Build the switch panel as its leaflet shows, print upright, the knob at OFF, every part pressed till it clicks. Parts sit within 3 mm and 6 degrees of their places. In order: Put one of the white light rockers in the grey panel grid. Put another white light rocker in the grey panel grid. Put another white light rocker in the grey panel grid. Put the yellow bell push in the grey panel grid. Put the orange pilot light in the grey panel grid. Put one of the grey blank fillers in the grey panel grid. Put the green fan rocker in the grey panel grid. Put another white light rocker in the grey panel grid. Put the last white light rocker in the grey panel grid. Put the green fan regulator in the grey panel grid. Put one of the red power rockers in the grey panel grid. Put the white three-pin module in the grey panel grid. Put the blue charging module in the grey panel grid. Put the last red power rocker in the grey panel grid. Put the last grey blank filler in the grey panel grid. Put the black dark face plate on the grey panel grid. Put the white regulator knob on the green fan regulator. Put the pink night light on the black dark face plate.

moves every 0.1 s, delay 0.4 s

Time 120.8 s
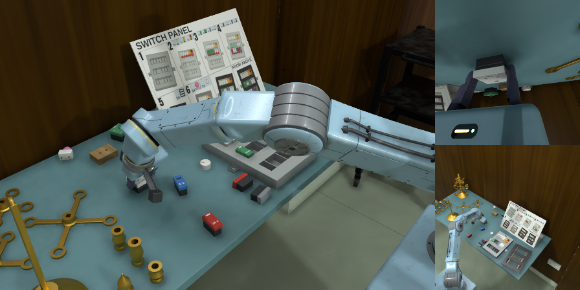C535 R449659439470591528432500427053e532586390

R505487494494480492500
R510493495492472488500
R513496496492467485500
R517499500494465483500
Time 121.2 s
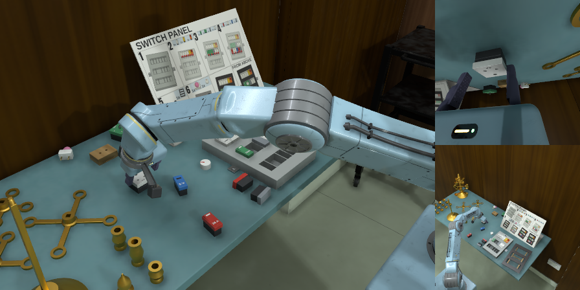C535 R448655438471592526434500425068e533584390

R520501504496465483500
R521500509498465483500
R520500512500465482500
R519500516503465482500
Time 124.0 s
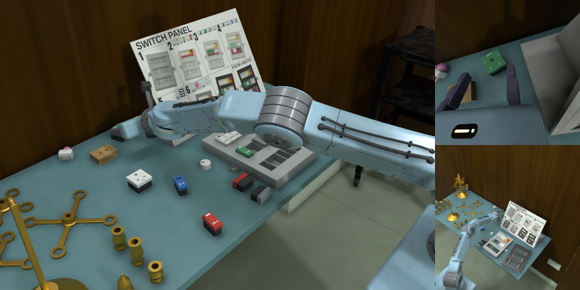C535 R442650497441544568575499566068e532599414

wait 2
R498500500
R496500501
R493507505500499500500
R490515509
R489517511
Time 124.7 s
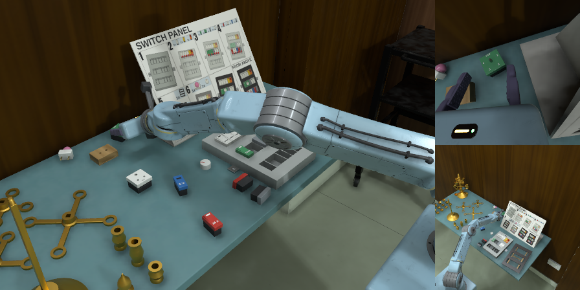C535 R442651497441544568576500566068e532600415

R490511511
R493507509
R495505507
R497503504
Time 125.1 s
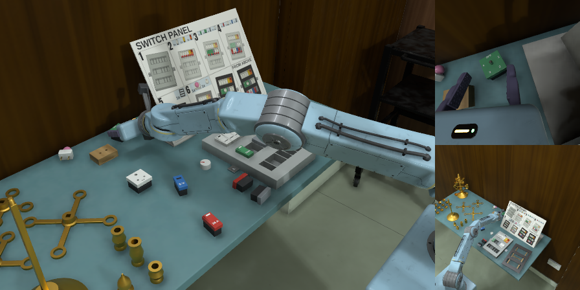C535 R439654499441544567575500566068e533605420

R499502502500500500495
R499500500
R498500499
hold
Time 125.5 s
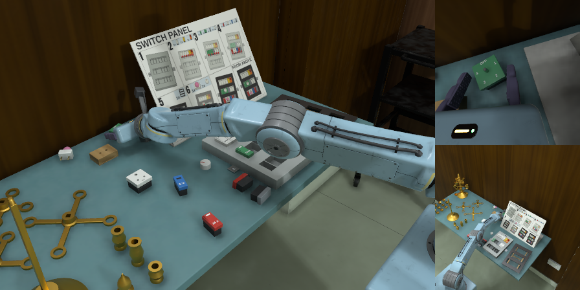C535 R436657503441544568575500566068e535616429

hold
hold
R500500500500500500469
hold
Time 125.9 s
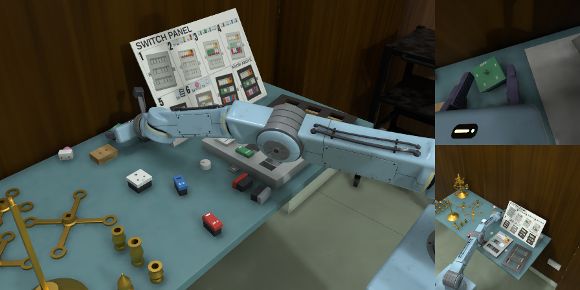C535 R435658503441544568575500566063e535619430

hold
hold
hold
hold
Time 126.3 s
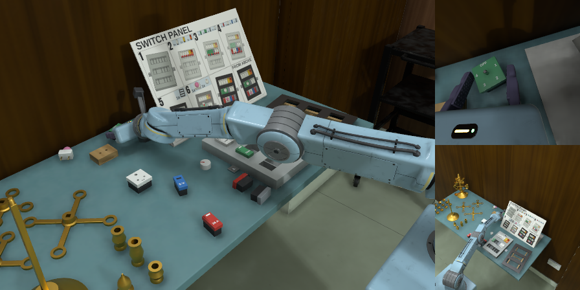C535 R435658503441544568575500566058e536619430

hold
hold
hold
hold
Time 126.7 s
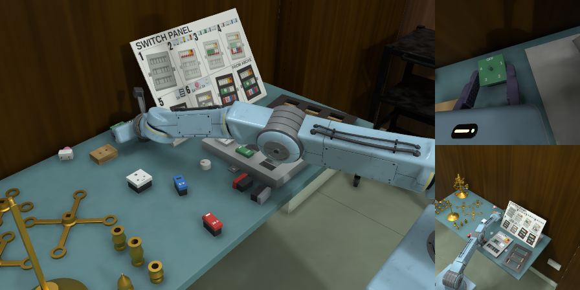C535 R435658503441544568575500566045e536619430

R500492499
R501484498
R506482493500502500500
R512487490500505500500
R518489486500506500500
R524493483500507500500
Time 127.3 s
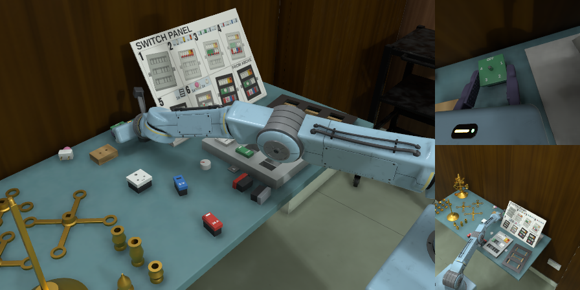C535 R435657503441544568575500566045e535618430

R528494479500507500500
R530496477500508500500
R537499473500509500500
R542501468500509499500
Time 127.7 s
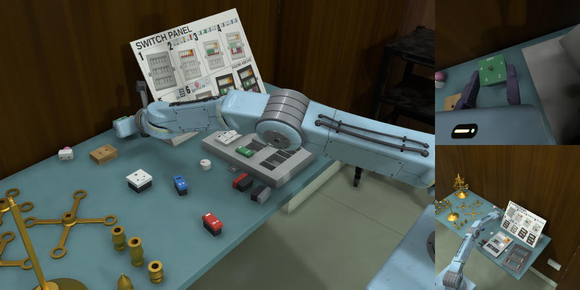C535 R440651499444544570578500562045e533603420

R545503465500509499500
R547507465501508500500
R540513470501506500500
R527518478
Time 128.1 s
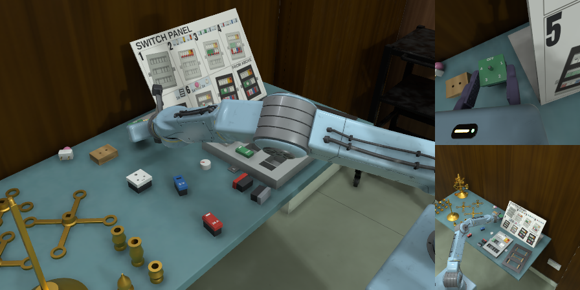C535 R453649490452544576585501553045e530595396

R515520490
R506517495
R501510499
R500505500
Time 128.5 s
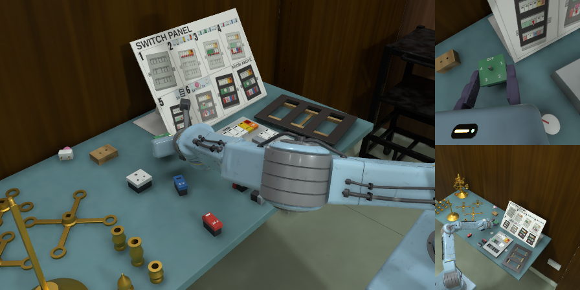C535 R472651475460544581590501544045e530599368

R500502500
hold
hold
hold
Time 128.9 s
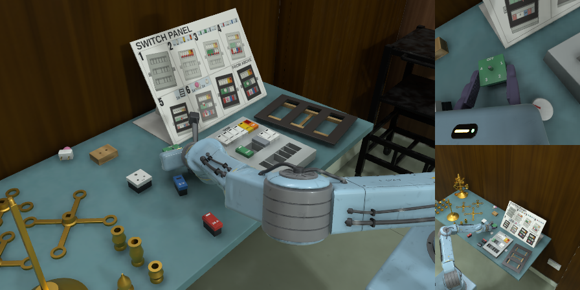C535 R476658472461544581590500543045e530607362

R500501500500500500523
hold
hold
hold
hold
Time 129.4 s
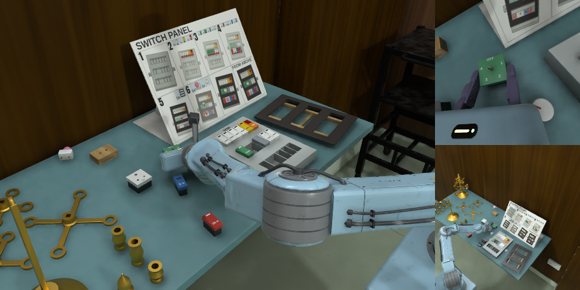C535 R476658472461544581590500543045e530607362

hold
R500492500
R501485500499501499500
R503484500497504498500
R502486500495508498485
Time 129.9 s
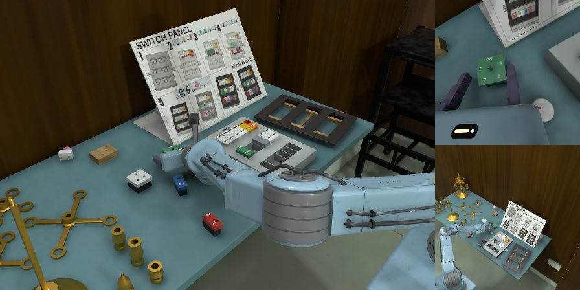C535 R476658472461544581590500543068e530607362

R500488499493511498500
R500491497491512497500
R501493496488515497500e513462546
R502494496485520497500e510476544
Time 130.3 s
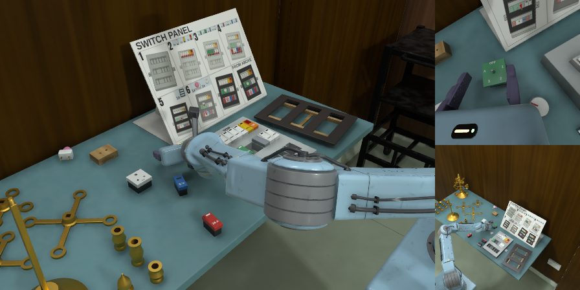C535 R477654472464546581591500541068e531598365

R502495495482524498500
R502495495480527499500
R501496494478529501500
R500497494477530504500
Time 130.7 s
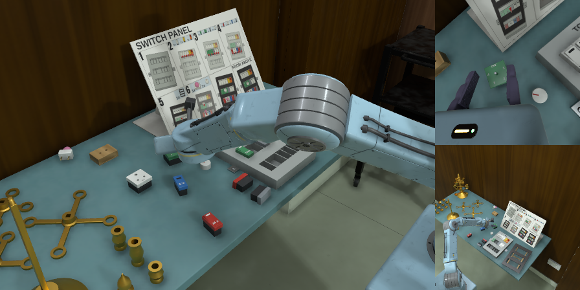C535 R477649472481557580597500523053e536576383

R500498494477530506500
R499499494479530508500
R498500495481530510500
R498501496482531513500
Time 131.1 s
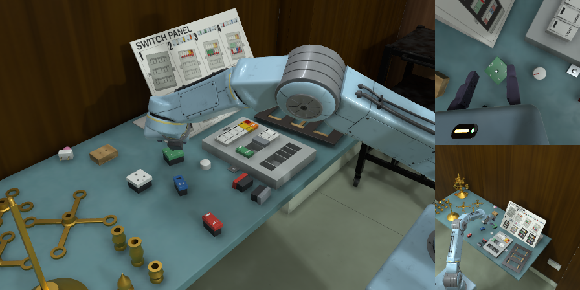C535 R478647469509578562599501484053e538575401

R498502497484529514500
R497503497487525513500
R497505497491520511500
R498505498494514508500
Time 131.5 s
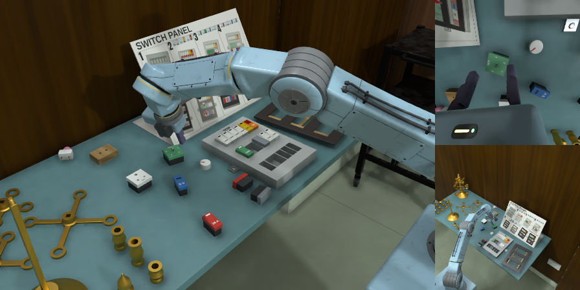C535 R477646466518595527582500443053e538581415

R499503499497508505500
hold
R500501500
hold
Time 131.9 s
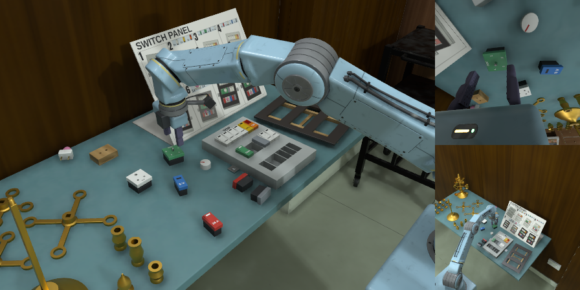C535 R476647465504600503556500417053e541579422

hold
hold
hold
hold
R499505500
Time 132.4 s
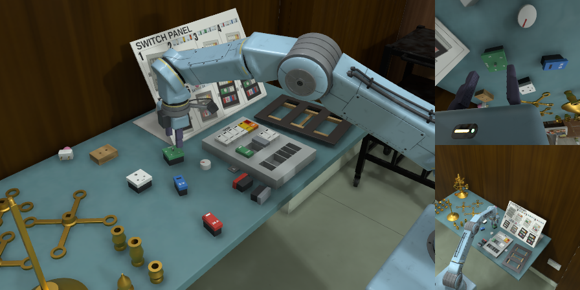C535 R476648465500600500550500413053e543578423

R498510500
R497517499
R497519499
R498516499
R499510500500500500495
R499505501
hold
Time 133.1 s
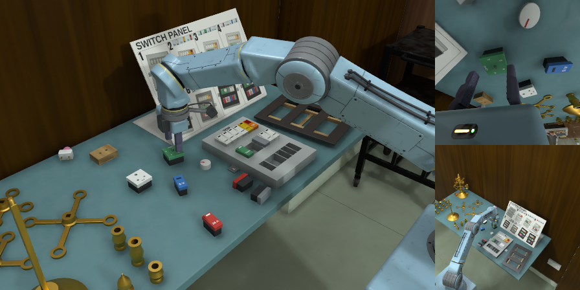C535 R475652465500600500550500413053e541580424

hold
R500499500500500500485
hold
hold
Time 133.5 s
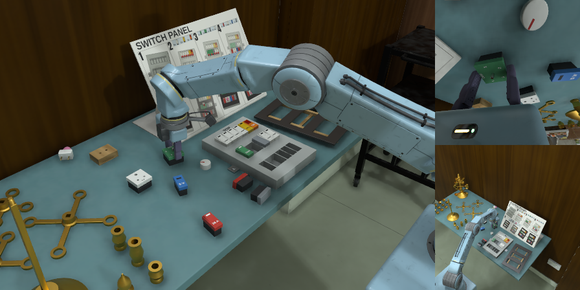C535 R474657465500600500550500413048e540583424

hold
hold
hold
hold
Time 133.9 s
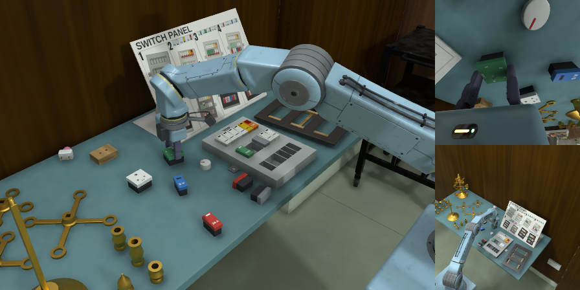C535 R474657465500600500550500413044e540583424

hold
R500493500
R503485500
R516477502500497500500
R531474503500494500500e519459494
